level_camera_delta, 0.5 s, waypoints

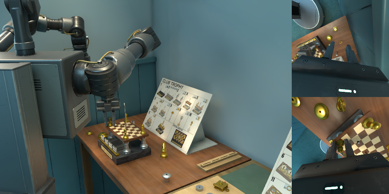R -202 555 1371, 0 100 0, 100 0 4, 26. L -351 361 1556, 0 100 1, 12 -1 99, 37. Base. Camera 674, -1 30 95, 100 4 0

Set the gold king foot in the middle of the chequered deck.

R500487499500500500511 L500500500 B500500500
